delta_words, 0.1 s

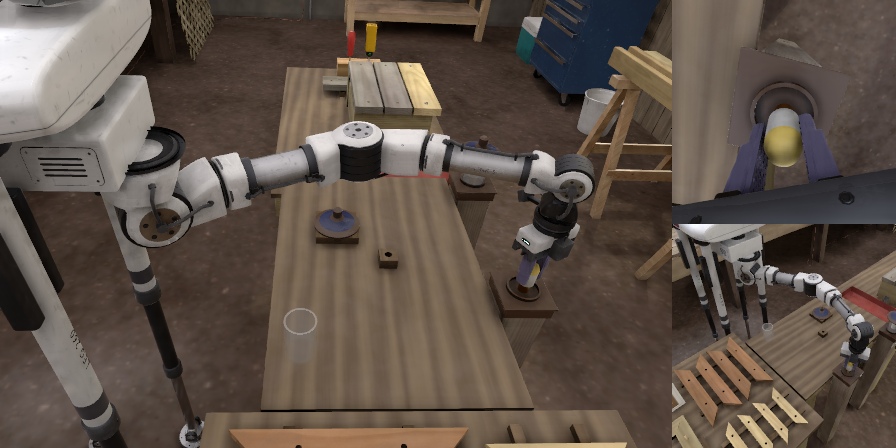R 409 632 647, 0 100 0, 88 1 48, 28. Base. Camera 720, 3 63 78, 100 -5 0

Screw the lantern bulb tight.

R right 0 cw 29 close 27 B500500500
